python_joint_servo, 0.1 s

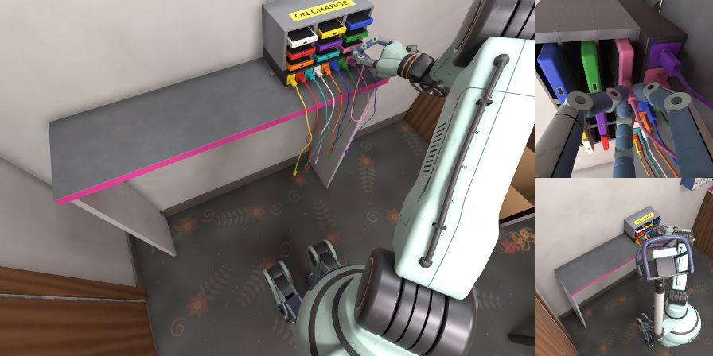R joints 51 42 92 107 70 71, 550 -367 920, 94 24 -23, -31 45 -84, 3, tips 0 -2 144, 8 13 147, -10 6 147. Torso joints 158. Base. Head -25 62. Camera 39 183 1389, 43 -20 -88, -42 -91 0
arm.servo_j([0.883, 0.724, 1.614, 1.865, 1.226, 1.246])
arm.gripper.move(0.003)
arm.move_thumb(0.000, -0.002, 0.144)
arm.move_index(0.008, 0.013, 0.147)
arm.move_middle(-0.010, 0.006, 0.147)
torso.move(0.158)
base.move(0.000, 0.000, 0.000)
head.move(-0.436, 1.081)

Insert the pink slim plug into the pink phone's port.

arm.servo_j([0.875, 0.729, 1.605, 1.870, 1.222, 1.249])
arm.gripper.move(0.000)
arm.move_thumb(0.000, 0.012, 0.135)
arm.move_index(-0.004, -0.006, 0.138)
arm.move_middle(-0.003, 0.001, 0.142)
head.move(-0.434, 1.079)
